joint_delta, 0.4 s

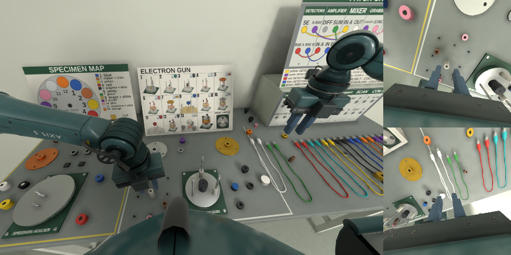R joints 114 74 -100 117 102 -99 52, 374 -334 190, 0 0 -100, -15 -99 0, 23. L joints 103 35 -110 133 -90 73 -73, 296 102 69, 0 -1 -100, 19 -98 1, 30. Torso joints 381. Base. Camera 112 -7 464, 73 -6 -68, -9 -100 0

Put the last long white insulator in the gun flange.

L477497481493465488503500
